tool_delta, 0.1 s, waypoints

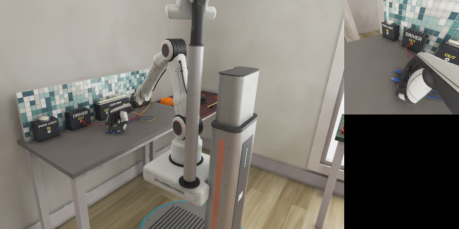R -326 614 1336, -13 90 -42, -95 0 30, 0, tips 25 53 155, 27 77 157, 9 62 91, -14 59 81, -31 59 74. Base. Camera 615, 1 35 94, 100 -2 0

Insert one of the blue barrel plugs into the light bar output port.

R515489465507496510500t500504498i500495497m500502500r499502499l501499500 B500500500
